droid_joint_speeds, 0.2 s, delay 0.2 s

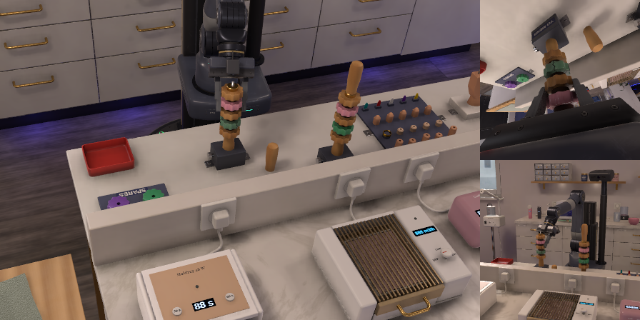R joints 8 10 88 -1 42 0, 561 -70 180, 63 -10 -77, 14 99 -1, 51. Torso joints 288. Camera 1756 -375 1138, -71 20 -68, 21 97 7

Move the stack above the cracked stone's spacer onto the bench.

[0.00, -0.02, -0.08, 0.00, 0.10, 0.00, 0.63, 0.000]
